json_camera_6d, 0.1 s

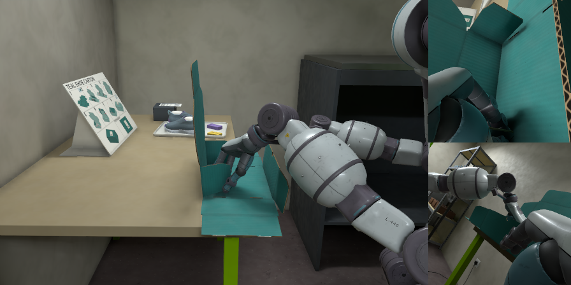R 322 79 1309, -38 87 -32, -41 -47 -78, 119, tips 26 -9 154, 30 128 154, 6 132 154. L 28 121 1019, -39 92 4, 56 27 -78, 0, tips 22 -46 153, 31 -62 153, 7 -66 154. Base. Camera 1217, 1 -96 -29
{"right": {"position": [0.322, 0.079, 1.309], "rotation": [0.828, 0.163, -0.536, -0.413, -0.468, -0.781], "gripper": 0.119, "thumb": [0.026, -0.009, 0.154], "index": [0.030, 0.128, 0.154], "middle": [0.006, 0.132, 0.154]}, "left": {"position": [0.028, 0.121, 1.019], "rotation": [0.733, 0.283, 0.619, 0.558, 0.272, -0.784], "gripper": 0.000, "thumb": [0.022, -0.046, 0.153], "index": [0.031, -0.062, 0.153], "middle": [0.007, -0.066, 0.154]}, "base": [0.000, 0.000, 0.000]}

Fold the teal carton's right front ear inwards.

{"right": {"position": [0.314, 0.081, 1.311], "rotation": [0.818, 0.168, -0.550, -0.424, -0.470, -0.774], "gripper": 0.115, "thumb": [0.021, -0.007, 0.153], "index": [0.030, 0.125, 0.155], "middle": [0.005, 0.127, 0.154]}, "left": {"position": [0.029, 0.139, 1.025], "rotation": [0.744, 0.284, 0.605, 0.550, 0.255, -0.795], "gripper": 0.000, "thumb": [0.027, -0.082, 0.136], "index": [0.028, -0.044, 0.144], "middle": [0.007, -0.054, 0.147]}, "base": [0.000, 0.000, 0.000]}
